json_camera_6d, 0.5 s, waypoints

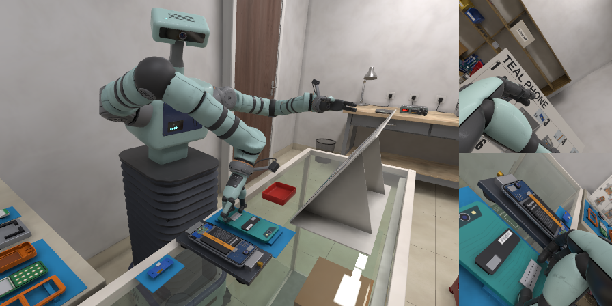R 14 170 648, 4 95 31, -60 27 -76, 25, tips 13 13 91, 13 65 91, 5 37 59. L 360 -165 819, -35 14 -93, -91 -30 29, 81, tips 13 10 103, 18 -89 104, 3 -89 105. Base. Camera 393, 2 -94 -34
{"right": {"position": [0.014, 0.170, 0.648], "rotation": [0.802, 0.154, -0.577, -0.596, 0.268, -0.757], "gripper": 0.025, "thumb": [0.013, 0.013, 0.091], "index": [0.013, 0.065, 0.091], "middle": [0.005, 0.037, 0.059]}, "left": {"position": [0.360, -0.165, 0.819], "rotation": [0.233, -0.944, -0.233, -0.908, -0.297, 0.295], "gripper": 0.081, "thumb": [0.013, 0.010, 0.103], "index": [0.018, -0.089, 0.104], "middle": [0.003, -0.089, 0.105]}, "base": [0.000, 0.000, 0.000]}

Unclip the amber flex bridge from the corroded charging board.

{"right": {"position": [0.011, 0.154, 0.638], "rotation": [0.802, 0.154, -0.577, -0.596, 0.268, -0.757], "gripper": 0.022, "thumb": [0.013, 0.016, 0.090], "index": [0.013, 0.062, 0.091], "middle": [0.005, 0.037, 0.062]}, "left": {"position": [0.360, -0.165, 0.819], "rotation": [0.233, -0.944, -0.234, -0.908, -0.297, 0.294], "gripper": 0.081, "thumb": [0.013, 0.010, 0.103], "index": [0.018, -0.089, 0.104], "middle": [0.003, -0.089, 0.105]}, "base": [0.000, 0.000, 0.000]}
